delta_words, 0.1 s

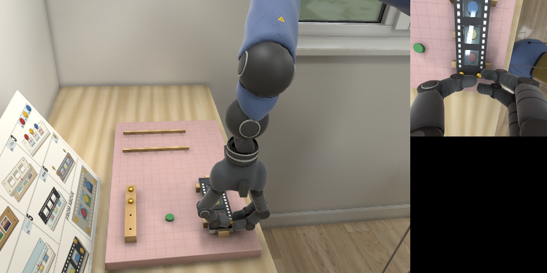R 93 590 566, 0 100 0, 99 0 15, 3, tips 0 -15 159, 15 14 161, -15 8 158. Camera 1502, 3 55 84, 100 -6 0

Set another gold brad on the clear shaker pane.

R right 1 up 6 tipaway 0 open 8t500497500i500505500m500507501
